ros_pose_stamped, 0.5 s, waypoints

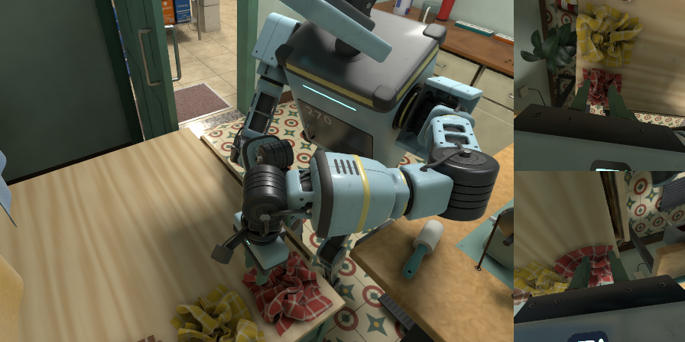R 400 69 253, 9 28 -96, -96 29 -1, 33. L 610 174 395, 3 0 -100, -26 -96 0, 33. Base. Camera 875 403 974, -54 -50 -68, -70 71 4
right_pose: {position: {x: 0.4001, y: 0.0690, z: 0.2533}, orientation: {x: -0.590, y: 0.794, z: 0.085, w: 0.122}}
right_gripper: {position: 0.0332}
left_pose: {position: {x: 0.6103, y: 0.1744, z: 0.3945}, orientation: {x: 0.991, y: -0.132, z: 0.013, w: 0.000}}
left_gripper: {position: 0.0330}
base: {forward: 0.0000, left: 0.0000, turn_left: 0.000}

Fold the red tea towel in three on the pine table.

right_pose: {position: {x: 0.4092, y: 0.1175, z: 0.2046}, orientation: {x: -0.565, y: 0.821, z: 0.048, w: 0.066}}
left_pose: {position: {x: 0.6104, y: 0.1748, z: 0.3944}, orientation: {x: 0.991, y: -0.132, z: 0.013, w: 0.000}}
base: {forward: -0.0001, left: 0.0000, turn_left: 0.000}
